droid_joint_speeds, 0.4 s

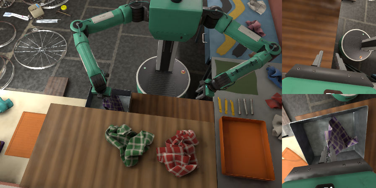R joints 96 56 -101 90 -87 83 -146, 635 -383 152, 1 0 -100, 2 100 0, 7. L joints 80 60 -84 114 100 -69 -40, 525 211 144, 0 -43 -90, -100 0 0, 41. Torso joints 577. Base. Camera 1162 -67 1277, -46 -7 -88, -13 99 -1

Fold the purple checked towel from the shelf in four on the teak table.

[0.01, 0.00, 0.01, 0.01, 0.01, 0.02, 0.00, 0.94, 0.00, 0.00, 0.00, 0.00, 0.00, 0.00, 0.00, 0.63, 0.000, 0.000, 0.000, 0.000]
